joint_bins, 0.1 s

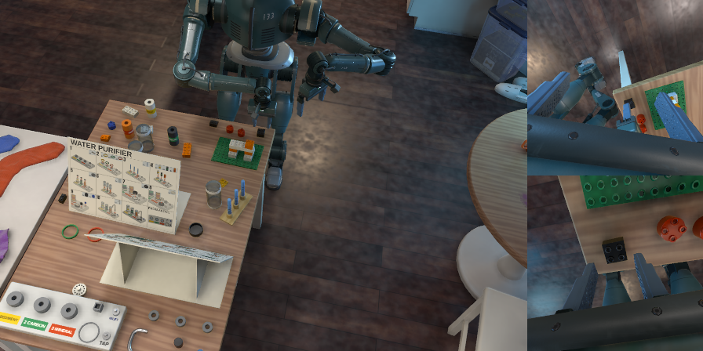R joints 71 0 -95 97 -110 87 94, 325 89 61, 1 1 -100, 5 -100 -1, 48. L joints 72 68 -57 127 95 -107 -66, 347 277 242, 0 0 -100, 83 -56 0, 110. Torso joints 377. Base. Camera 1658 308 1567, -58 -9 -81, -20 98 4

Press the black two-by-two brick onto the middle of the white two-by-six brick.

128 128 128 129 128 128 128 110 128 128 128 128 128 128 128 255 128 128 128 128
